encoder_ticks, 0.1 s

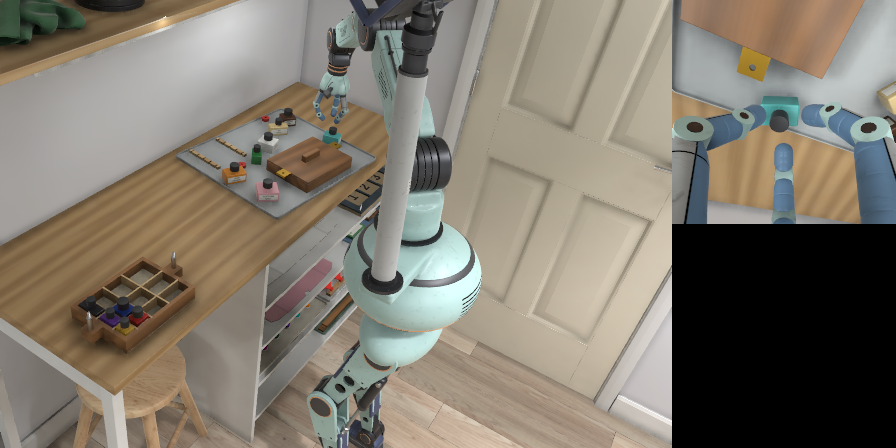R joints 41 53 67 3 57 -30, 475 -419 116, -1 1 -100, 97 -22 -1, 36, tips 0 -26 147, 23 13 147, -23 13 146. Torso joints 321. Base. Camera -457 1204 1115, 37 -71 -60, -83 -54 13
2517,2651,2816,2083,2699,1708,36,0,-26,147,23,13,147,-23,13,146,321,0,0,2048

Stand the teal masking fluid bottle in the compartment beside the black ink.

2534,2703,2741,2081,2717,1723,36,0,-26,147,22,13,146,-22,12,146,321,0,0,2048
